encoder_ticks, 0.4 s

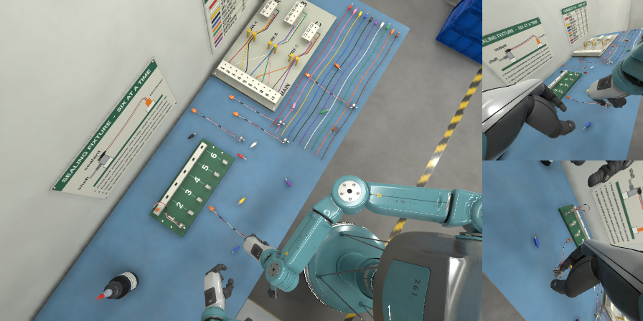R joints 74 6 -84 72 37 -97 74, 539 -62 88, -22 -25 -94, 95 -27 -15, 8, tips 15 30 124, 16 62 125, 7 44 64. L joints 75 5 -35 40 70 -78 -25, 622 49 196, -27 -23 -94, -65 76 0, 14, tips 15 -27 124, 15 -67 126, 6 -43 74. Torso joints 330. Base. Camera 612 -110 1139, 4 -20 -98, -98 -21 0
2895,2111,1088,2867,2471,947,2887,8,15,30,124,16,62,125,7,44,64,2897,2109,1645,2508,2844,1163,1767,14,15,-27,124,15,-67,126,6,-43,74,330,0,0,2048

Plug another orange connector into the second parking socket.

2900,2242,1204,2956,2571,1073,2774,0,16,40,121,17,52,122,6,45,62,2896,2108,1645,2504,2844,1166,1763,14,15,-27,124,15,-67,125,6,-43,74,330,0,0,2048
